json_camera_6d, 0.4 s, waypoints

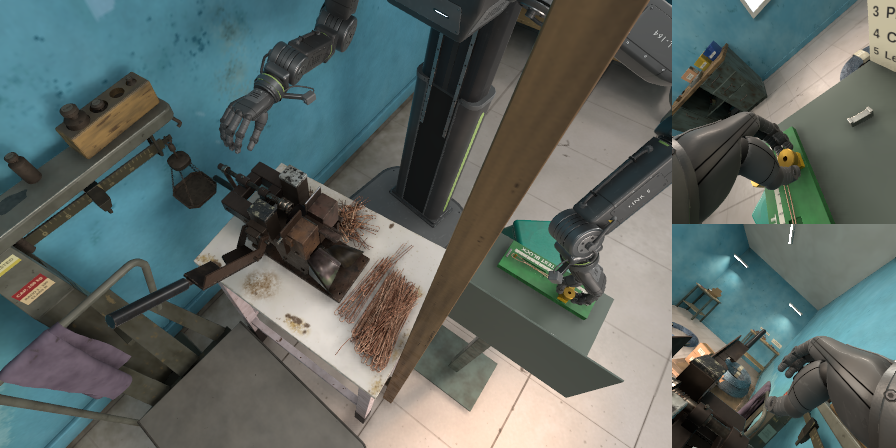R -189 -160 835, -33 87 37, -40 22 -89, 35, tips 12 15 105, 18 63 106, 3 63 105, -10 64 102, -23 65 92. L 502 150 878, -8 46 89, -87 -46 16, 20, tips 14 -23 104, 20 -55 105, 5 -56 105, -8 -34 54, -18 -33 48. Base. Camera 925, -2 -50 -87
{"right": {"position": [-0.189, -0.160, 0.835], "rotation": [0.853, 0.444, -0.275, -0.401, 0.221, -0.889], "gripper": 0.035, "thumb": [0.012, 0.015, 0.105], "index": [0.018, 0.063, 0.106], "middle": [0.003, 0.063, 0.105], "ring": [-0.010, 0.064, 0.102], "little": [-0.023, 0.065, 0.092]}, "left": {"position": [0.502, 0.150, 0.878], "rotation": [-0.480, 0.762, -0.435, -0.874, -0.460, 0.158], "gripper": 0.020, "thumb": [0.014, -0.023, 0.104], "index": [0.020, -0.055, 0.105], "middle": [0.005, -0.056, 0.105], "ring": [-0.008, -0.034, 0.054], "little": [-0.018, -0.033, 0.048]}, "base": [0.000, 0.000, 0.000]}

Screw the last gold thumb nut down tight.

{"right": {"position": [-0.188, -0.160, 0.835], "rotation": [0.853, 0.443, -0.276, -0.402, 0.219, -0.889], "gripper": 0.036, "thumb": [0.012, 0.015, 0.104], "index": [0.018, 0.064, 0.105], "middle": [0.003, 0.063, 0.105], "ring": [-0.010, 0.063, 0.102], "little": [-0.023, 0.065, 0.092]}, "left": {"position": [0.502, 0.150, 0.878], "rotation": [-0.999, 0.046, -0.005, -0.044, -0.915, 0.401], "gripper": 0.004, "thumb": [0.014, -0.040, 0.099], "index": [0.019, -0.049, 0.103], "middle": [0.005, -0.050, 0.102], "ring": [-0.008, -0.034, 0.051], "little": [-0.017, -0.034, 0.045]}, "base": [0.000, 0.000, 0.000]}
